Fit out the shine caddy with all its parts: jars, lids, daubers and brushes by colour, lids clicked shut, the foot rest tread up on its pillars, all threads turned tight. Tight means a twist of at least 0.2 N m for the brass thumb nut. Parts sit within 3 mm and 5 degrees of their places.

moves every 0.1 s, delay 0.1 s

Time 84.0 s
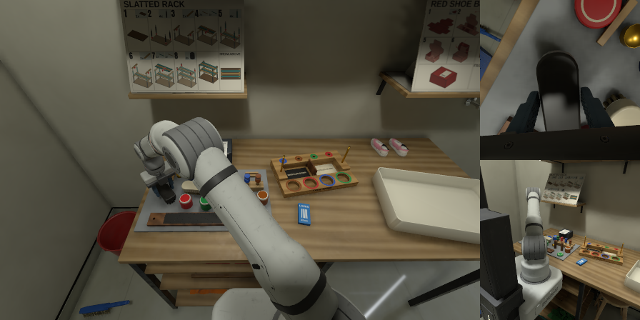C544 R423672381500600500575500566048e478563325 E500544

hold
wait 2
R501490500
R502479500
R509465501500502500500
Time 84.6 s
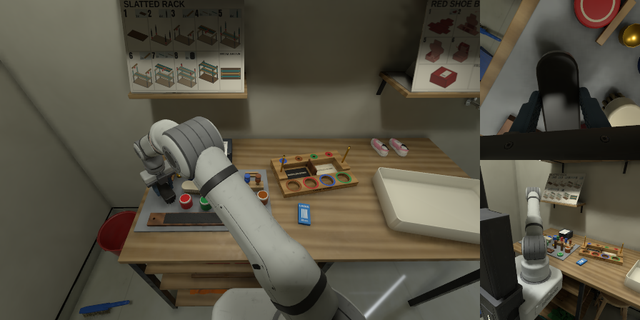C544 R423669381500600500575500566047e479563325 E500544

R518458503500505500500
R530456505500508500500
R540461505500511500500
R549470505500515499500
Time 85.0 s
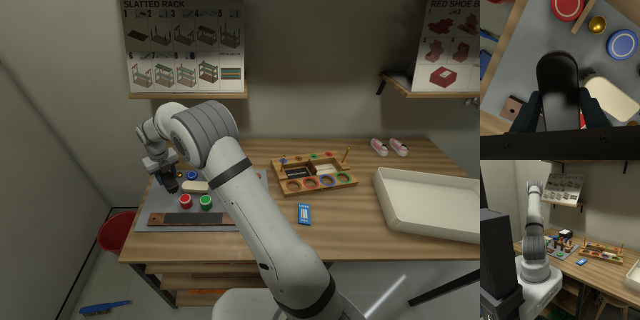C544 R432654383500600500580500560047e485552322 E500544

R553477505500517499500
R556484504500519499500
R557488503500521500500
R558492502500522500500
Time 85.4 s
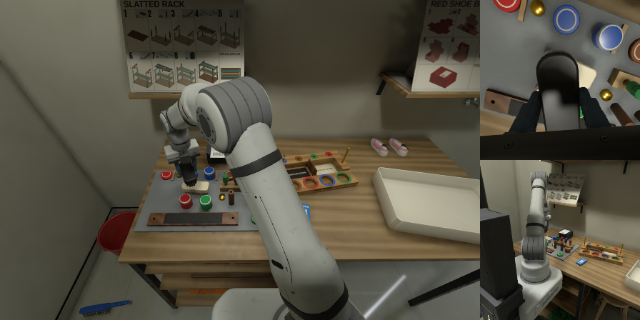C544 R453645384500600500592500538047e498541319 E500544

R558494502499523500500
R558497501499524500500
R559499501500525499500
R559501501500526499500
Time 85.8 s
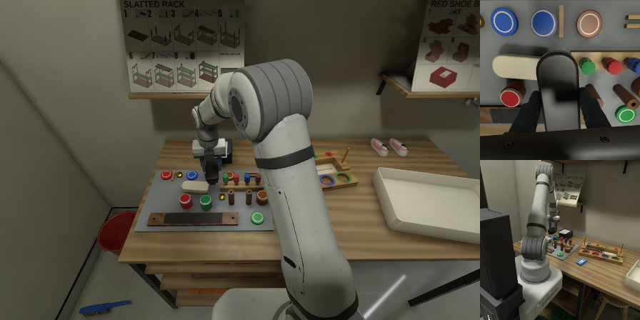C544 R477643385500600500600501506047e511534316 E500544

R558501501500526499500
R558502502500527500500
R558502502500527500500
R559503502500527500500
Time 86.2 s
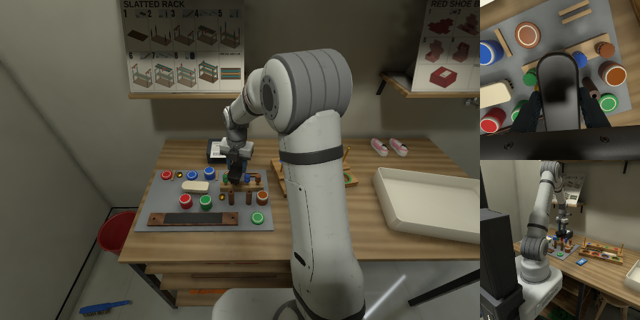C544 R500644386500600500595500469047e521530315 E500544

R558504502500526499500
R558503503500526499500
R558503504500525499500
R559503507500525500500
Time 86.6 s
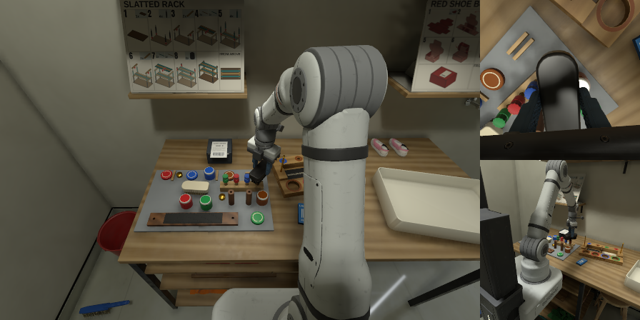C544 R524645387500600500577500437047e531528315 E500544

R558503508500524500500
R557503511500523499500
R556503515500522499500
R553505521500521499500
